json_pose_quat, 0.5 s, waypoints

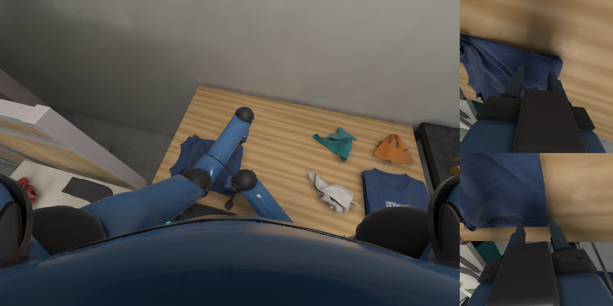R 316 -10 878, 17 18 -97, -23 -95 -22, 51. L 545 -17 882, 4 18 -98, -24 -95 -18, 50. Base. Head 0 63. Camera 94 0 1653, 45 0 -89, 0 -100 0
{"right": {"position": [0.316, -0.010, 0.878], "rotation": [0.101, -0.984, 0.125, -0.073], "gripper": 0.051}, "left": {"position": [0.545, -0.017, 0.882], "rotation": [0.090, -0.988, 0.124, -0.009], "gripper": 0.050}, "base": [0.000, 0.000, 0.000], "head": [0.001, 1.098]}

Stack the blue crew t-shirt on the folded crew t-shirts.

{"right": {"position": [0.313, -0.010, 0.872], "rotation": [0.098, -0.985, 0.126, -0.067]}, "left": {"position": [0.539, -0.058, 0.873], "rotation": [0.102, -0.987, 0.126, -0.013]}}
